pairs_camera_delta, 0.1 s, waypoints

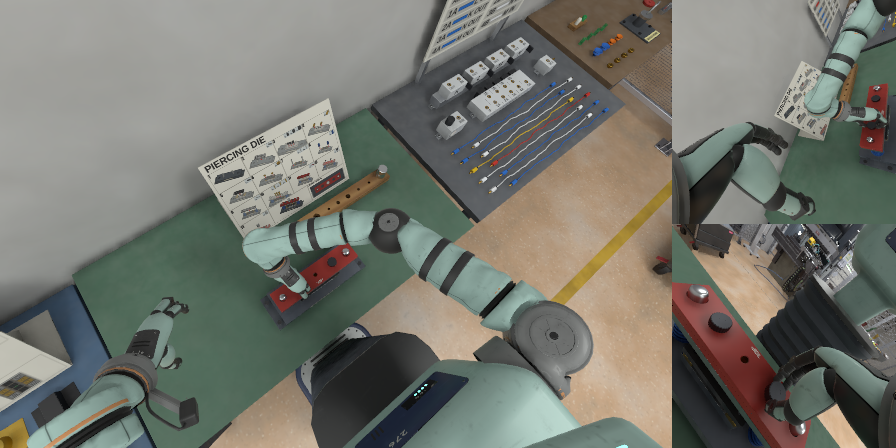R -104 166 846, -8 35 93, 71 68 -19, 21, tips 13 23 104, 21 56 105, 5 56 105. L -254 179 504, -8 36 93, 12 93 -35, 66, tips 12 0 104, 20 -79 105, 5 -79 105. Base. Camera 1844, 8 -36 -93

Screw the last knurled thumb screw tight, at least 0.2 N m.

R: position x=+1 y=+0 z=+0 rotation rx=-1.4 ry=+4.6 rz=+12.5 grip=-14 thumb thumb_x=+0 thumb_y=+5 thumb_z=-1 index index_x=-1 index_y=-4 index_z=-1 middle middle_x=+0 middle_y=-4 middle_z=-1 | L: position x=+0 y=+0 z=+0 rotation rx=+0.0 ry=+0.4 rz=-0.2 grip=-1 thumb thumb_x=+0 thumb_y=+0 thumb_z=+0 index index_x=+0 index_y=+0 index_z=+0 middle middle_x=+0 middle_y=-1 middle_z=+0 | base forward=+0 left=+0 turn_left=+0.0
